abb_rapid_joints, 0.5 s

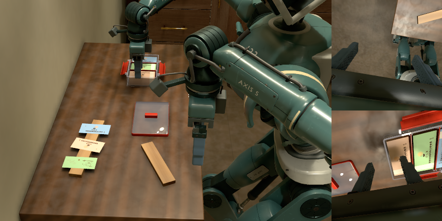R joints 111 52 -118 106 -81 76 47, 447 -252 71, 0 -1 -100, 5 -100 1, 54. L joints 29 116 6 129 132 -102 38, 239 341 283, 0 0 -100, 0 -100 0, 110. Torso joints 330. Base. Camera 256 1009 849, 6 -80 -60, -100 -9 1
T_ROB_R: MoveAbsJ [111.0,51.8,-118.2,106.5,-81.0,75.9,47.4], vmax, fine, tool0;
T_ROB_R: g_MoveTo 53.6;
T_ROB_L: MoveAbsJ [29.3,115.9,6.2,128.6,132.0,-102.0,37.7], vmax, fine, tool0;
T_ROB_L: g_MoveTo 110.0;
Set_torso [330.1];
Set_base [0.0,0.0,0.0];

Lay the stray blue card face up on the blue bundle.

T_ROB_R: MoveAbsJ [106.7,30.0,-114.4,95.5,-76.6,73.6,58.5], vmax, fine, tool0;
T_ROB_L: MoveAbsJ [29.3,115.8,6.1,128.6,131.9,-102.0,37.8], vmax, fine, tool0;
Set_base [-0.1,-0.1,0.0];
